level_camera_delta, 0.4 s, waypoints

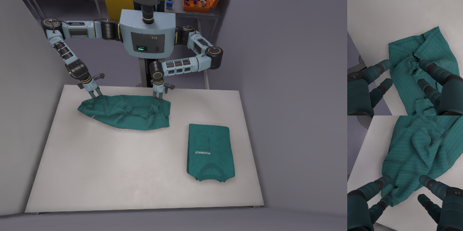R -376 878 548, 8 100 2, 52 -2 -85, 44, tips 19 -30 131, 19 30 131, -19 30 131, -19 -30 131. L 4 884 561, 13 99 -2, -36 3 -93, 43, tips 19 30 131, 19 -30 131, -19 -30 131, -19 30 131. Base. Camera 1056, 8 90 43, 100 -9 0

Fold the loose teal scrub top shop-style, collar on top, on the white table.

R467552529496440507501t500500500i500500500m500500500r500500500 L507569523505543513499t500500500i500500500m500500500r500500500
